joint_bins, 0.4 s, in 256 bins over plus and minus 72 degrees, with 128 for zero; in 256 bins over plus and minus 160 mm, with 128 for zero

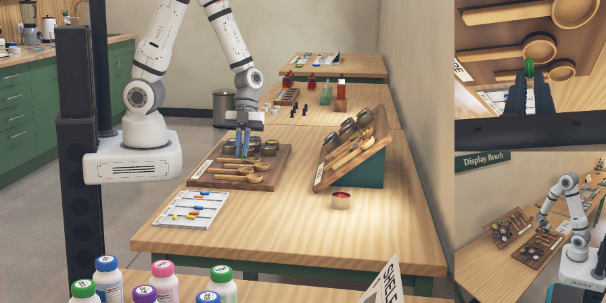R joints 21 16 139 -53 38 -42, 333 -220 82, -18 -46 -87, 93 -37 0, 9. Torso joints 474. Base. Camera 58 -1883 541, 13 96 -26, 99 -14 -1

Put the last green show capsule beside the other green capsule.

98 139 120 132 147 150 16 128 128 128 128
